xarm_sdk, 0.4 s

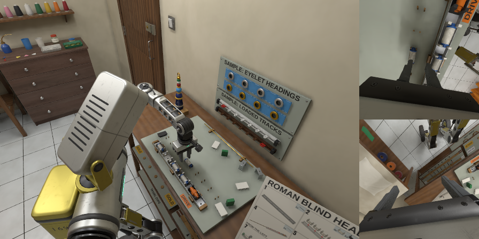R 270 -300 315, 0 0 -100, 0 100 0, 110. L 345 263 90, 0 0 -100, -91 -42 0, 33. Base. Camera 259 -367 862, 8 77 -64, 99 -11 -1
right.set_servo_cartesian([270.0, -299.5, 314.6, 180.0, 0.0, 180.0])
right.set_gripper_position(850)
left.set_servo_cartesian([344.6, 263.0, 89.7, 180.0, 0.0, -64.9])
left.set_gripper_position(252)
base.move(0.0, 0.0, 0.0)

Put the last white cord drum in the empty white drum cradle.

right.set_servo_cartesian([270.0, -299.5, 314.9, 180.0, 0.0, 180.0])
left.set_servo_cartesian([365.5, 272.9, 77.9, 180.1, 0.0, -64.9])
base.move(-0.2, 0.0, 0.0)
